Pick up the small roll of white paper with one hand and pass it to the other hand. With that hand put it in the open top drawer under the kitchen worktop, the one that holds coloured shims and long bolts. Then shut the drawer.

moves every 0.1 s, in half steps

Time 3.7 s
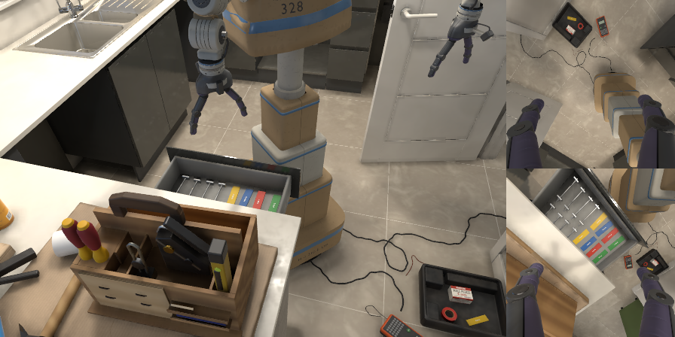C544 R469643439500600500587500549126t500426646i500574647e431550473 L640643500500600500413500451126t500575646i500426647e640557553

R500496504t500501500i500499500 L500498504
R484496506500506500500t500512500i500488500
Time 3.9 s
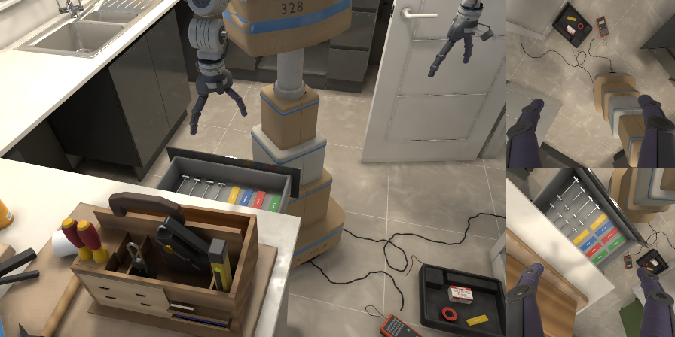C544 R469643439500600500587500549126t500427646i500572647e431550473 L640643500500600500413500451126t500575646i500426647e640557553

R462496509500514500500
R434494514500522500500t500510499i500490499
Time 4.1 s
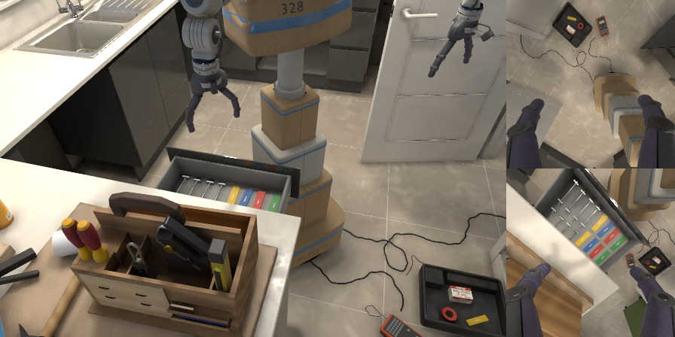C544 R464643440500600500590500543109t500437646i500562647e428551474 L640644500500600500413500451126t500575646i500426647e640557553

R408494516500530500500t500507499i500490499e439516538
R396494519498536502500t500506500i500489500e445504547
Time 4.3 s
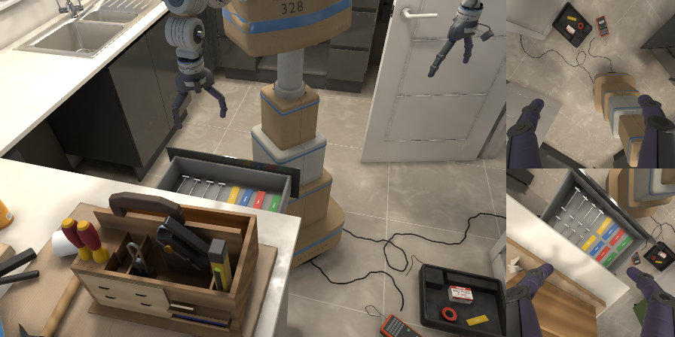C544 R457643441501600500593499536102t500440646i500559647e421554479 L640643500500600500413500451126t500575646i500426647e640557553

R392492519500538502500t500506500i500488500e451498553
R392492519500538502500t500506500i500488500e461492555
